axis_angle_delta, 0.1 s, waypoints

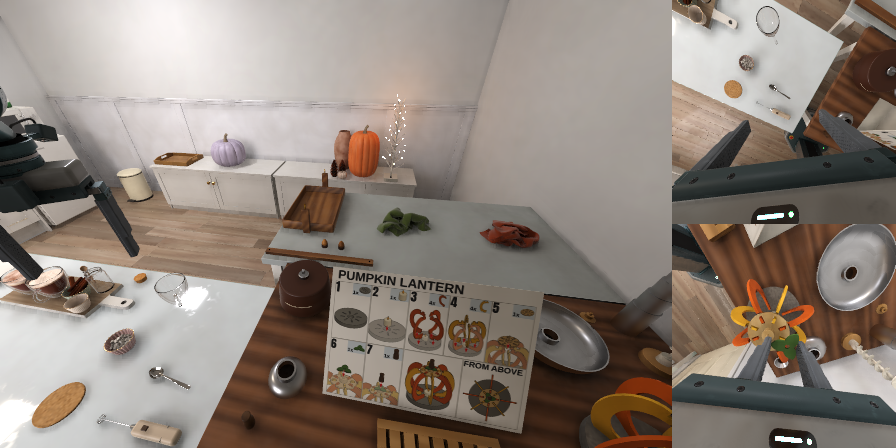R 318 -574 231, -7 -12 -99, 81 -59 2, 47. L 418 472 352, 0 0 -100, 48 -88 0, 128. Base. Camera 141 7 639, 82 6 -56, 8 -100 0

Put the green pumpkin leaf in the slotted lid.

right position: -3.7 1.7 -2.2; rotation: 0.69 0.71 -0.13 1.1; gripper: 3.7
left position: 0.1 0.0 0.0; rotation: -0.07 -0.07 -1.00 0.4
base: 0.0 0.0 0.0
